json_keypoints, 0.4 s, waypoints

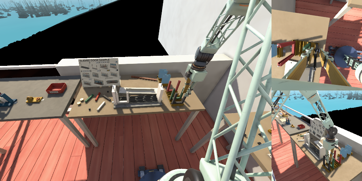R 659 -264 161, 0 0 -100, -100 0 0, 30. Base. Camera 62 205 783, 72 -5 -69, -7 -100 0
{"arm": {"points": [659.0, -263.6, 281.1, 683.9, -263.6, 161.1, 633.4, -263.6, 161.2]}, "base": [0.0, 0.0, 0.000]}

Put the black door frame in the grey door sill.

{"arm": {"points": [657.9, -263.7, 278.9, 667.9, -263.7, 158.9, 647.4, -263.9, 158.9]}}
